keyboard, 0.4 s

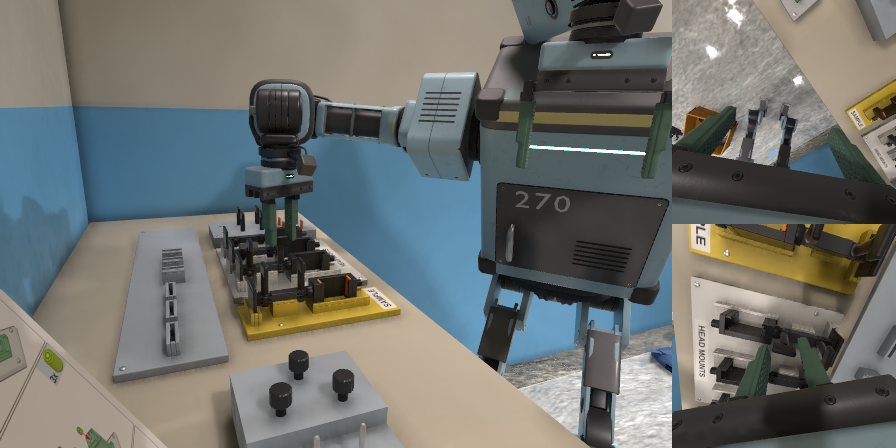R -91 216 699, 0 100 0, -66 0 -75, 34. L 271 50 463, 0 100 0, -87 0 49, 110. Base. Camera 300, 1 27 96, 100 -2 0

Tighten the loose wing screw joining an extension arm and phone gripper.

R> f1 q49 x11
